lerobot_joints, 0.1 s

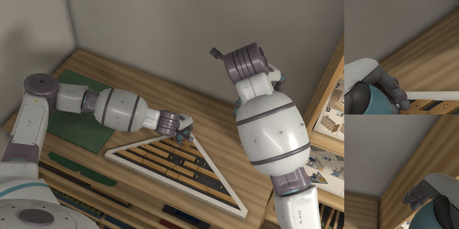R joints 108 16 -60 88 60 -108 60, 716 60 571, 0 0 -100, 100 0 0, 119, tips 21 -14 152, 30 130 154, 6 130 155. L joints 86 60 -91 107 41 -72 83, 704 334 85, -1 0 -100, -91 -42 0, 18, tips 21 -37 153, 34 -76 155, 9 -77 155. Torso joints 555. Base. Camera 54 -342 1391, 41 48 -78, 78 -62 3
{"right_j1.pos": 108.4, "right_j2.pos": 16.0, "right_j3.pos": -60.1, "right_j4.pos": 87.9, "right_j5.pos": 60.2, "right_j6.pos": -107.5, "right_j7.pos": 59.8, "right_grip.pos": 100, "right_thumb_x.pos": 21.3, "right_thumb_y.pos": -13.6, "right_thumb_z.pos": 151.9, "right_index_x.pos": 29.9, "right_index_y.pos": 129.6, "right_index_z.pos": 153.6, "right_middle_x.pos": 5.7, "right_middle_y.pos": 130.3, "right_middle_z.pos": 154.5, "left_j1.pos": 85.6, "left_j2.pos": 59.6, "left_j3.pos": -91.3, "left_j4.pos": 107.4, "left_j5.pos": 41.4, "left_j6.pos": -71.7, "left_j7.pos": 83.3, "left_grip.pos": 15, "left_thumb_x.pos": 21.1, "left_thumb_y.pos": -37.5, "left_thumb_z.pos": 153.5, "left_index_x.pos": 33.5, "left_index_y.pos": -75.7, "left_index_z.pos": 155.1, "left_middle_x.pos": 8.8, "left_middle_y.pos": -76.7, "left_middle_z.pos": 154.8, "t1.pos": 554.8, "forward.pos": 0.0, "left.pos": 0.0, "turn_left.pos": 0.0}

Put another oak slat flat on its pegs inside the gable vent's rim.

{"right_j1.pos": 108.4, "right_j2.pos": 16.0, "right_j3.pos": -60.1, "right_j4.pos": 87.9, "right_j5.pos": 60.2, "right_j6.pos": -107.6, "right_j7.pos": 59.8, "right_grip.pos": 100, "right_thumb_x.pos": 21.2, "right_thumb_y.pos": -13.5, "right_thumb_z.pos": 151.9, "right_index_x.pos": 30.0, "right_index_y.pos": 129.5, "right_index_z.pos": 153.6, "right_middle_x.pos": 5.7, "right_middle_y.pos": 130.2, "right_middle_z.pos": 154.5, "left_j1.pos": 85.7, "left_j2.pos": 53.7, "left_j3.pos": -91.4, "left_j4.pos": 106.7, "left_j5.pos": 40.7, "left_j6.pos": -76.0, "left_j7.pos": 87.3, "left_grip.pos": 3, "left_thumb_x.pos": 21.5, "left_thumb_y.pos": -43.1, "left_thumb_z.pos": 152.5, "left_index_x.pos": 33.0, "left_index_y.pos": -72.4, "left_index_z.pos": 154.2, "left_middle_x.pos": 8.7, "left_middle_y.pos": -74.2, "left_middle_z.pos": 154.0, "t1.pos": 554.0, "forward.pos": -0.1, "left.pos": 0.0, "turn_left.pos": 0.0}
